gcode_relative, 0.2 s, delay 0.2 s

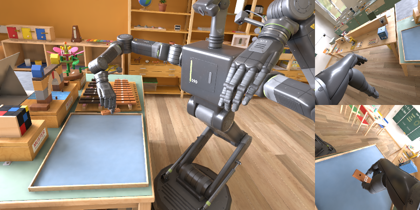R 439 -256 110, 0 1 -100, 14 99 1, 10, tips 15 29 125, 15 64 126, 6 44 68, -10 41 60, -22 40 55. L 416 342 402, 0 0 -100, -100 0 0, 96, tips 15 12 123, 21 -106 124, 4 -106 125, -13 -107 122, -28 -104 102. Base. Camera 862 548 586, -60 -67 -44, -76 65 7

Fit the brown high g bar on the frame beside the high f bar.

T1 G91 G1 X-7.6 Y-26.4 Z-0.2 A0.0 B0.0 C-8.4 S0.0
